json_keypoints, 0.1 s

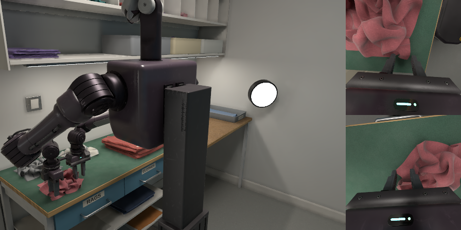R 547 5 838, 0 0 -100, -3 100 0, 32. L 503 164 839, 5 0 -100, -100 3 -5, 39. Base. Camera -545 651 1517, 59 -76 -28, -79 -62 3
{"right": {"points": [547.1, 5.1, 958.3, 547.8, -20.9, 838.3, 546.4, 31.1, 838.3]}, "left": {"points": [497.5, 164.2, 958.4, 474.0, 164.9, 837.1, 532.9, 163.3, 840.0]}, "base": [0.0, 0.0, 0.000]}

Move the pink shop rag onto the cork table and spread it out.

{"right": {"points": [548.3, 5.2, 955.1, 552.1, -20.4, 835.1, 545.1, 31.1, 835.2]}, "left": {"points": [495.9, 163.4, 958.3, 473.2, 164.4, 836.8, 532.1, 163.1, 840.1]}, "base": [0.3, 0.1, 0.000]}
